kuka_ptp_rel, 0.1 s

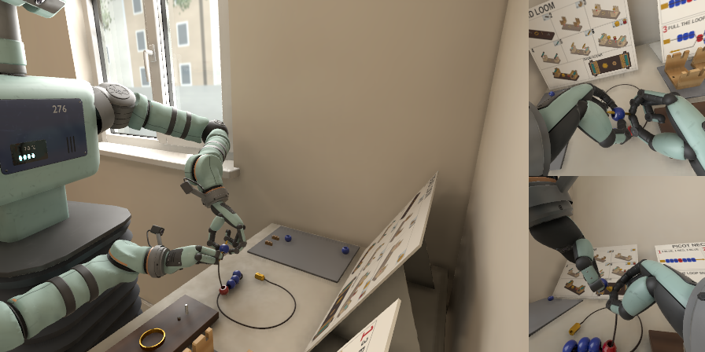R joints 24 14 -68 98 -46 -75 157, 429 61 896, 70 59 -41, 70 -46 54, 0, tips 15 32 91, 16 43 92, 6 38 52. L joints 56 55 -72 121 54 -68 119, 426 79 900, -12 -44 -89, -99 -4 15, 11, tips 15 -23 90, 15 -56 92, 5 -38 53. Torso joints 290. Base. Camera 658 -462 1242, -24 93 -27, 97 24 0

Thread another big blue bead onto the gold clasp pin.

L: PTP_REL {A1 1.80, A2 -1.13, A3 -1.04, A4 -0.17, A5 1.81, A6 -3.84, A7 0.00}
L: GRIP(14.4)
